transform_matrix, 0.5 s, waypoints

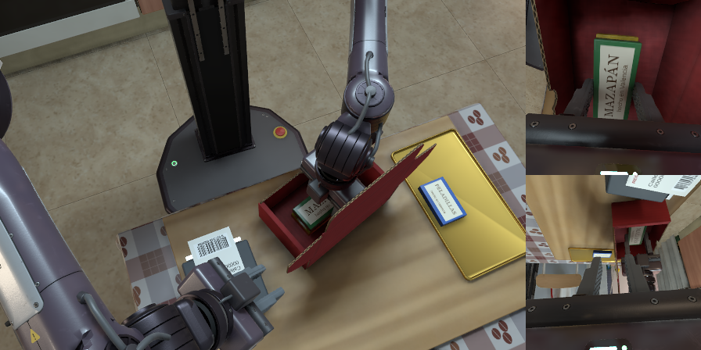R 518 -66 217, -24 62 -74, -93 -36 1, 30. L 377 100 59, 0 0 -100, 94 35 0, 52. Base. Camera 625 -102 840, -39 12 -91, 31 95 0
right matrix: 0.263 -0.933 -0.245 0.518 -0.697 -0.359 0.621 -0.066 -0.667 0.007 -0.745 0.217; gripper: 0.030
left matrix: -0.351 0.936 -0.003 0.377 0.936 0.351 0.004 0.100 0.005 -0.001 -1.000 0.059; gripper: 0.052
base: 0.000 0.000 0.000

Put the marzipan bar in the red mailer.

right matrix: 0.263 -0.933 -0.245 0.518 -0.698 -0.359 0.620 -0.066 -0.667 0.008 -0.745 0.217
left matrix: -0.359 0.933 -0.004 0.377 0.933 0.359 0.005 0.100 0.006 -0.002 -1.000 0.049; gripper: 0.062
